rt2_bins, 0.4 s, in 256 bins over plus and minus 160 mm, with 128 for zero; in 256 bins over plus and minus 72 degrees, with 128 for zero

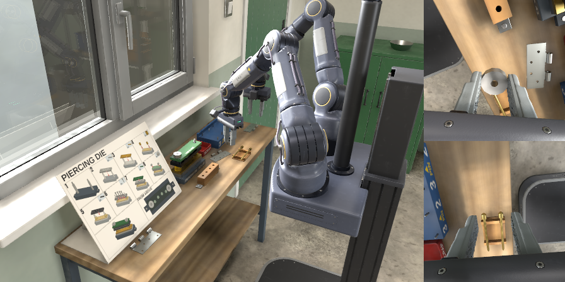R 400 -339 172, 0 0 -100, -100 1 0, 40. L 426 -118 126, 0 0 -100, 88 -47 0, 31. Base. Camera -135 1178 862, 39 -79 -46, -89 -45 1

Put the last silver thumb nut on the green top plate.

0 128 128 128 128 128 128 162 184 148 151 128 128 208 253 128 128 128
